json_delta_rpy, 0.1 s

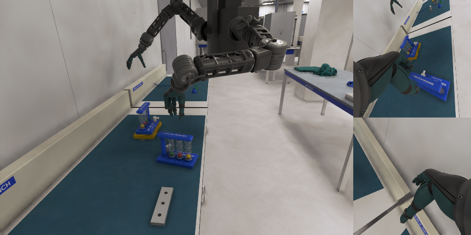R 505 -427 326, 0 0 -100, 100 0 0, 96, tips 15 -12 123, 21 106 124, 4 106 125, -13 107 122. L 511 438 244, 0 0 -100, -14 99 1, 47, tips 15 -16 124, 23 -78 126, 6 -78 126, -10 -40 66. Base. Camera 771 1177 555, -30 -87 -38, -94 35 -5

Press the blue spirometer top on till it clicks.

{"done": true}
